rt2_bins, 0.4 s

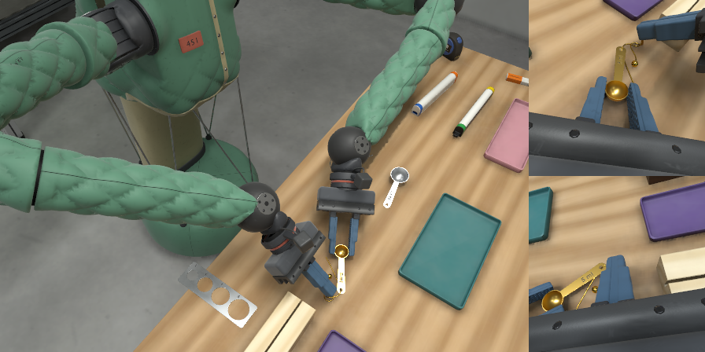R 812 -319 35, 79 9 -61, 12 -99 0, 0. L 779 -224 16, 50 -69 -53, -81 -59 0, 27. Camera 933 -642 782, -40 47 -79, 75 66 1

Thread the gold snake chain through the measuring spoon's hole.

0 127 127 122 128 128 128 254 128 128 128 128 128 128 255
